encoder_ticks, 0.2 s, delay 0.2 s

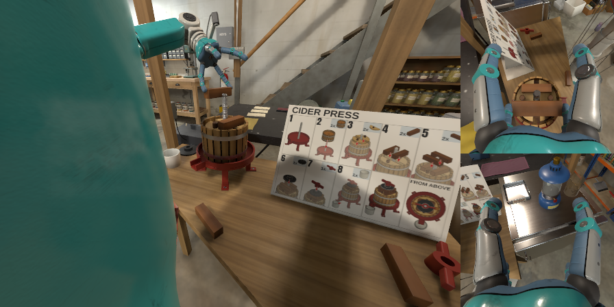R joints 19 49 15 126 59 -83 144, 484 -365 1107, 77 28 -57, -13 -80 -58, 126, tips 0 -72 123, 73 0 123, 0 89 114, -89 0 114. L joints 8 75 16 72 125 -105 56, 369 537 1076, 19 -79 -58, -58 -57 59, 126, tips 0 73 123, 73 0 123, 0 -77 120, -77 0 120. Torso joints 481. Base. Head 60 30. Camera 122 78 1099, 43 75 -50, 86 -50 0
2261,2603,2216,3485,2719,1098,3690,126,0,-72,123,73,0,123,0,89,114,-89,0,114,2137,2903,2228,2865,3473,859,2683,126,0,73,123,73,0,123,0,-77,120,-77,0,120,481,0,0,2048,2729,2390

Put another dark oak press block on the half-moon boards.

2260,2602,2216,3485,2719,1099,3690,126,0,-72,123,72,0,123,0,89,114,-89,0,114,2117,2858,2207,2858,3430,884,2630,122,0,73,123,73,0,123,0,-64,125,-64,0,125,481,0,0,2048,2728,2390
